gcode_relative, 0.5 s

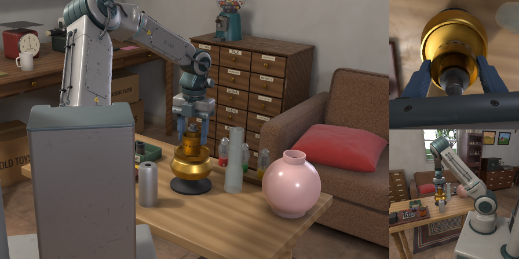R 503 -298 933, 0 0 -100, -61 -79 0, 59. Base. Camera -781 -8 1460, 91 -21 -36, -21 -98 3

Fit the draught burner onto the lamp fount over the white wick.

G91 G1 X-0.2 Y0.0 Z-1.1 A0.0 B0.1 C-0.2 S71.7
M100 (base) -0.1 0.0 0.0
